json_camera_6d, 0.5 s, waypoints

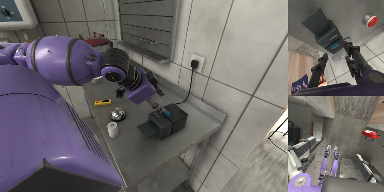R 405 40 235, 0 83 56, 53 47 -71, 128. L 55 26 515, 53 43 73, -26 -74 62, 57. Camera 489, 0 -83 -56
{"right": {"position": [0.405, 0.040, 0.235], "rotation": [0.850, -0.293, 0.437, 0.526, 0.474, -0.706], "gripper": 0.128}, "left": {"position": [0.055, 0.026, 0.515], "rotation": [-0.807, 0.520, 0.280, -0.260, -0.739, 0.622], "gripper": 0.057}}

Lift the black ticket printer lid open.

{"right": {"position": [0.405, 0.040, 0.235], "rotation": [0.850, -0.293, 0.437, 0.526, 0.473, -0.706], "gripper": 0.128}, "left": {"position": [0.080, 0.047, 0.542], "rotation": [-0.730, 0.520, 0.444, -0.221, -0.794, 0.566], "gripper": 0.053}}
